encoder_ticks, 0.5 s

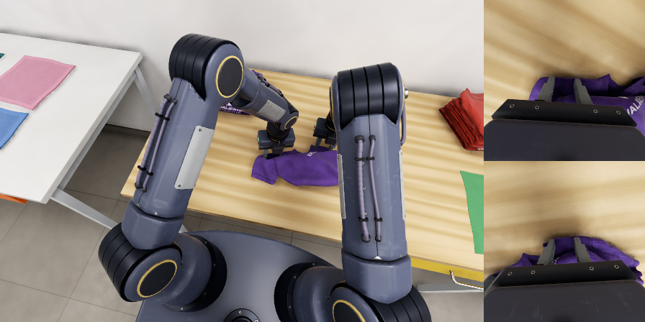R joints -28 66 -45 82 28 46 -11, 555 -177 843, 0 0 -100, -7 -100 0, 37. L joints -28 61 -6 89 -24 39 61, 489 0 841, 5 2 -100, 31 -95 0, 38. Torso joints 550. Base. Head 12 60. Camera 39 13 1547, 49 10 -87, 21 -98 0
1733,2794,1539,2975,2362,2573,1921,37,1731,2741,1974,3059,1778,2490,2746,38,550,0,0,2048,2184,2730

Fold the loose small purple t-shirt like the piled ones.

1733,2794,1540,2976,2362,2572,1920,37,1733,2740,1976,3061,1779,2488,2744,37,550,0,0,2048,2184,2730
